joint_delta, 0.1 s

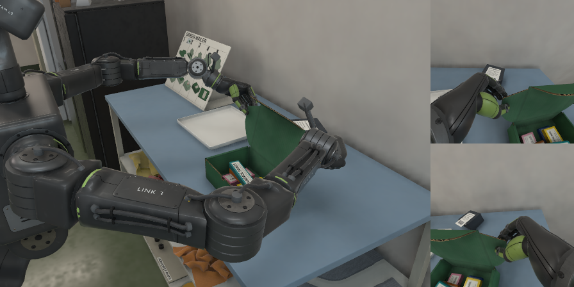R joints 81 44 -83 73 97 -33 46, 673 -164 937, 9 74 -67, 99 -13 -1, 12, tips 15 33 125, 21 60 126, 4 60 126, -13 60 121, -28 62 109. L joints 83 41 -85 66 110 -34 32, 679 159 938, 4 -74 -67, -100 -6 1, 14, tips 15 -32 125, 21 -60 126, 4 -62 126, -12 -61 121, -27 -62 109. Torso joints 342. Base. Camera 70 -802 1437, 39 79 -48, 89 -46 -3

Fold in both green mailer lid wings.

R500500500500500500500490t500506500i500495500m500494500r500495500l500495500 L500500500500500500500490t500494500i500505500m500506500r500505500l500505500 B500500500
